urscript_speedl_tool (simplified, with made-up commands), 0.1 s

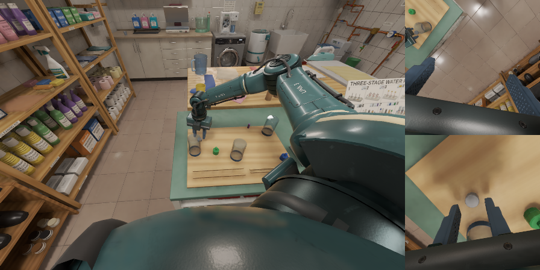R -15 513 496, 0 100 1, 96 0 -29, 38. L -242 -6 222, 0 100 0, -82 0 -57, 110. Base. Head -34 46. Camera 563, 0 72 70, 100 0 0

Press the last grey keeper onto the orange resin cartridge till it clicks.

right: speedl(in_tool([-0.003, 0.000, 0.074, 0.00, 0.00, 0.00]), a=5)
right: rq_move(167)
left: speedl(in_tool([0.000, 0.000, 0.000, 0.00, 0.00, 0.00]), a=5)
left: rq_move(0)
set_base([0.000, 0.000, 0.00])
set_head([0.00, 0.00])
